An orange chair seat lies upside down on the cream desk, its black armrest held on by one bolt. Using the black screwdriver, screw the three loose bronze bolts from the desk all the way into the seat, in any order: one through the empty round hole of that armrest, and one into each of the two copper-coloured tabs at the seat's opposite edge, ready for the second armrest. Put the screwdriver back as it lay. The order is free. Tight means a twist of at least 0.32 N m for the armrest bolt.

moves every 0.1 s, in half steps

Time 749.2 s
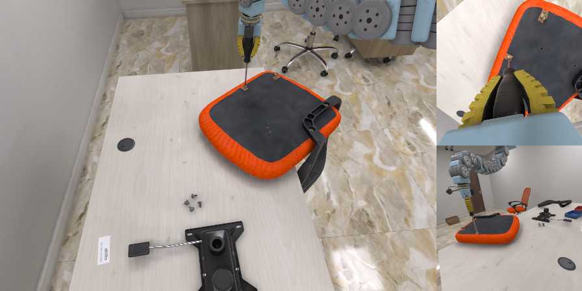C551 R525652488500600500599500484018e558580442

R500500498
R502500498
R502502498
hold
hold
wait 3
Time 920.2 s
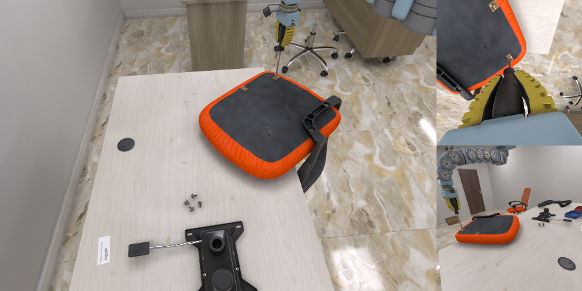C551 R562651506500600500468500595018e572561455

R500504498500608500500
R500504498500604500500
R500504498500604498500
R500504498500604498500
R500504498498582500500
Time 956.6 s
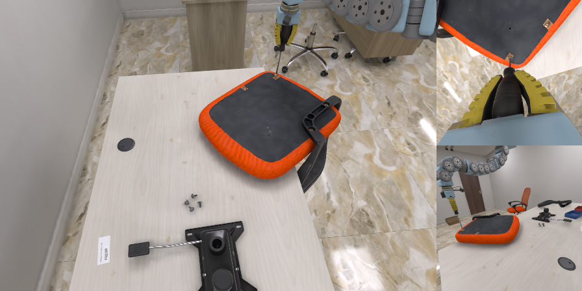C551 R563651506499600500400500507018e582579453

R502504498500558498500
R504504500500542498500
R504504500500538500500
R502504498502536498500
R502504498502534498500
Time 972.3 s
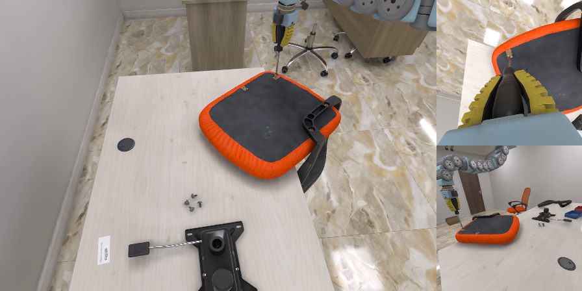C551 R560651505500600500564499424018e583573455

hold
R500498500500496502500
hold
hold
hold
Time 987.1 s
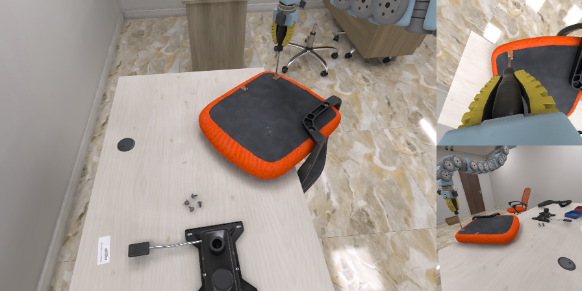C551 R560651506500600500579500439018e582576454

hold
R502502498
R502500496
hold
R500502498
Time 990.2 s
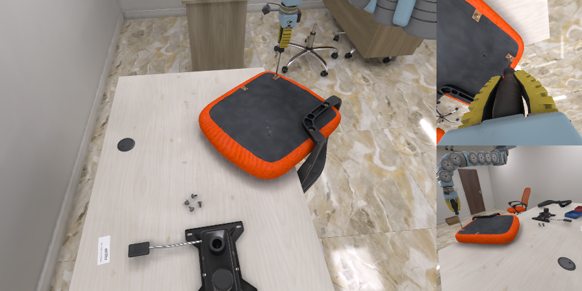C551 R562652505500600501505499600018e572565453

R500502498500606500500
R500502498498602500500
R500502498498568500500
R502502498500526500500
hold
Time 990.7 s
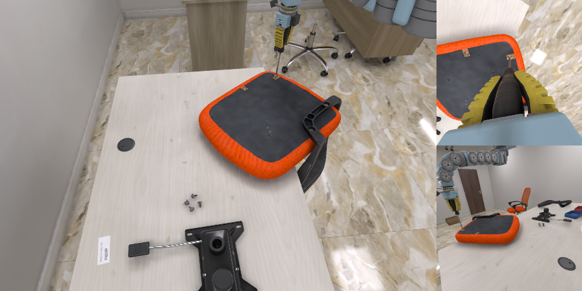C551 R562652505500600501569500572018e572564453

hold
R500498500498486498500
R500494500498476498500
R500492500500482500500
R500494500500486502500
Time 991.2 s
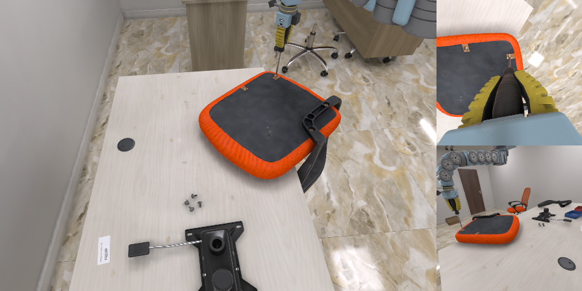C551 R562651505500600500561500579018e572564453

R500494502500454500500
R498496502500414498500
R496498502500398500500
R498498502500396500500
R500496502500396500500
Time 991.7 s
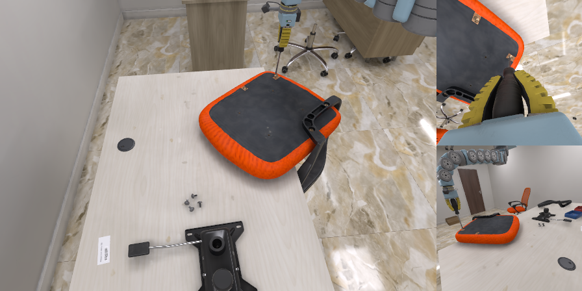C551 R562651505500600500490500600018e572562454

R498498502500394500500
R500500500498392500500
R500502500498390500500
R500498502500390500500
R498498500500390500500
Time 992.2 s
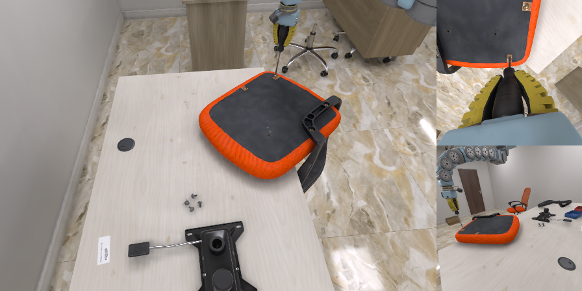C551 R561651505501600500409501541018e573557458

R498496502498390502500
R502500500498390500500
R502502500500390500500
R498498502500390502500
R498496504498390502500
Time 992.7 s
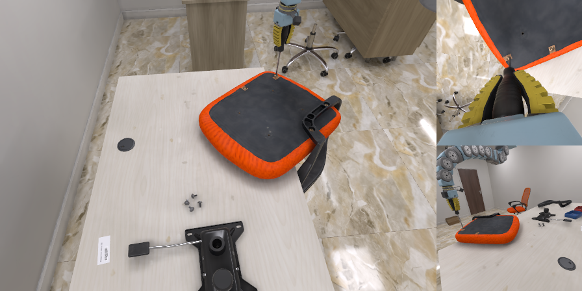C551 R561651506501600500420501440018e577553461

R498498502498388500500
R498500500500390502500
R500502498500390502500
R502504498500390500500
R500504498498390500500
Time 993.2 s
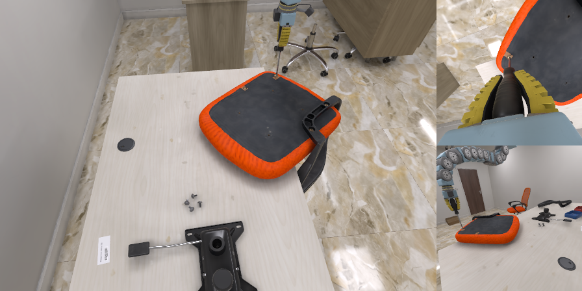C551 R561651506501600500514500401018e581557461

R500500502500390502500
R502500502500394502500
R500502500500424500500
R498502500500466500500
hold
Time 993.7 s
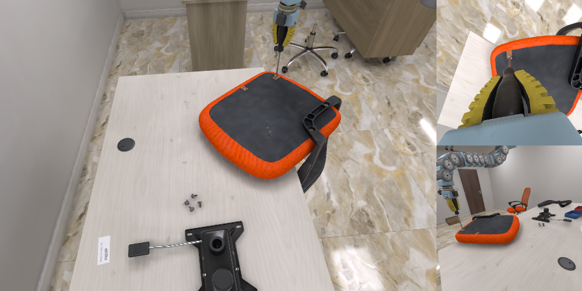C551 R561651506500600500580500439018e584564459

hold
hold
R498498500500500500500
R498500500
R498502500
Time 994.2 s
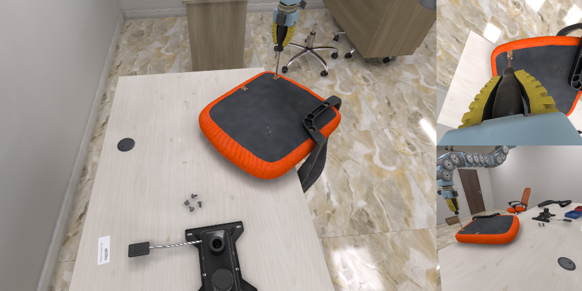C551 R561651506500600500580500440018e584564459

hold
R500502500
hold
hold
hold
R500502500
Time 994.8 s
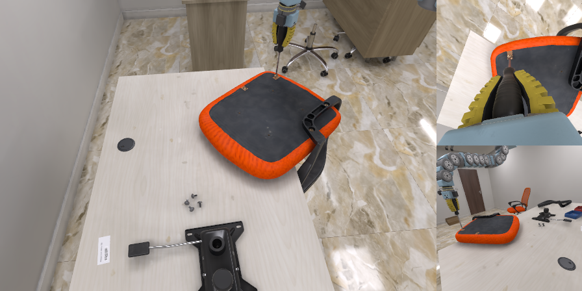C551 R561652506500600500580500439018e584565459

R500504500500508500500
R500504500500546500500
R500502502500586500500
R502502502500604500500
R504502502500608500500
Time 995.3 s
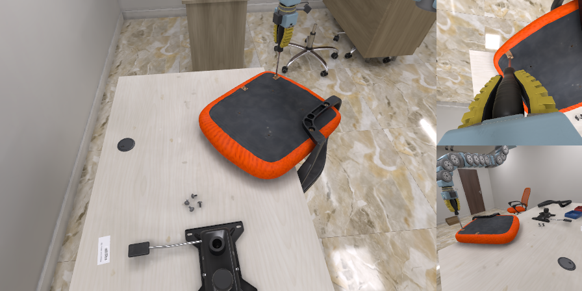C551 R561652506500600500536500407018e584565459

R504502502500608500500
R504502500500608500500
R504502498500588500500
R502502498500558498500
R502502498498542500500
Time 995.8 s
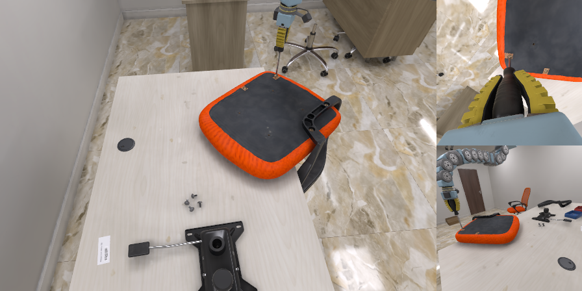C551 R561652507500600501452501412018e582559461

R502502498498538500500
R502502498498538500500
R502502498498538498500
R502502498498560498500
R502502496498592500500
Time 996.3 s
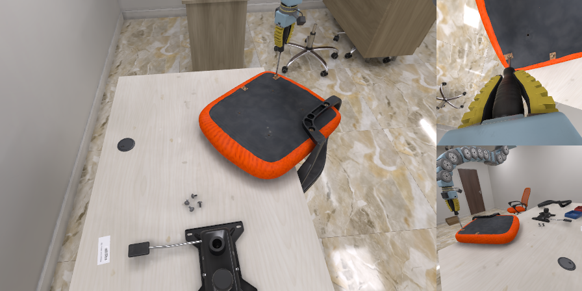C551 R562652507500600501419500441018e580556462

R502502496498608500500
R502502496498612500500
R502502496498614500500
R500502496498614500500
R500502498498614500500
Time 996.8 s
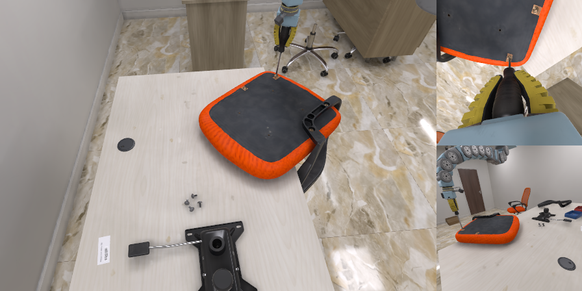C551 R562652506500600500410500543018e576555460

R500502498500614500500
R500502498500612498500
R500502498500610498500
R500502498500610500500
R500502500500608500500
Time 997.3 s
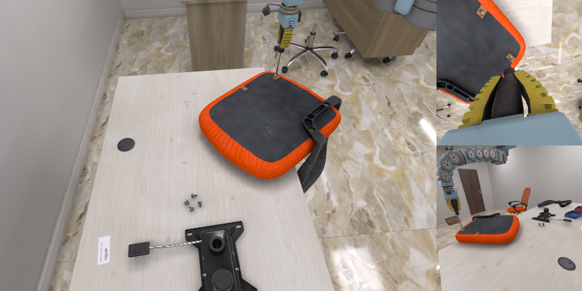C551 R562652505499600500495500600018e573561455

R500502500500606498500
R498502500500606498500
R498502500500588500500
R500502500500546500500
hold
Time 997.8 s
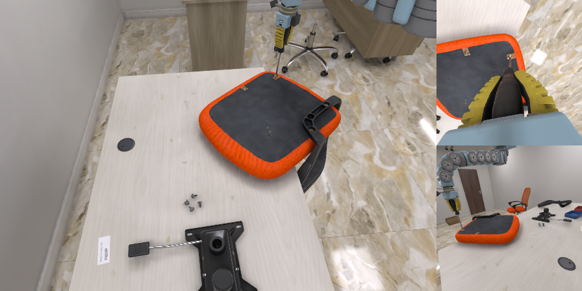C551 R562652505500600500569500572018e572564454

hold
R500498500500486500500
R502494500500476500500
R500492502500482500500
R498490502500486498500
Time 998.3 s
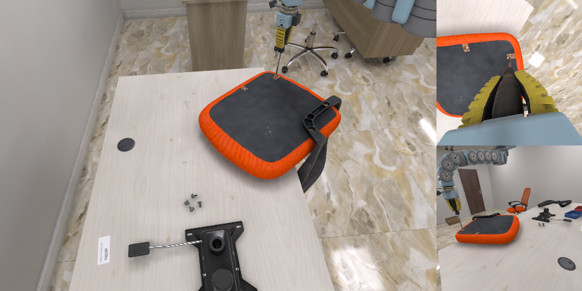C551 R562652505500600500561500579018e572563453

R498494502500454498500
R498498502500414500500
R500498504500396500500
R500498502500392500500e502476514
R498498500498390500500
